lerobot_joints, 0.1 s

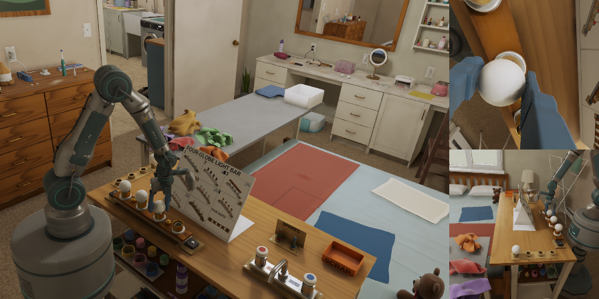R joints 20 23 133 1 24 102, 394 -128 899, 0 1 -100, 84 -54 0, 53. Torso joints 187. Base. Camera -485 -1060 1863, 72 52 -46, 62 -78 7
{"j1.pos": 19.6, "j2.pos": 23.0, "j3.pos": 132.9, "j4.pos": 0.9, "j5.pos": 24.1, "j6.pos": 102.2, "grip.pos": 59, "t1.pos": 186.6, "forward.pos": 0.0, "left.pos": 0.0, "turn_left.pos": 0.0}

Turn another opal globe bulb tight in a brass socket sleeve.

{"j1.pos": 21.2, "j2.pos": 22.4, "j3.pos": 134.2, "j4.pos": 0.0, "j5.pos": 22.9, "j6.pos": 129.5, "grip.pos": 54, "t1.pos": 186.6, "forward.pos": 0.0, "left.pos": 0.0, "turn_left.pos": 0.0}
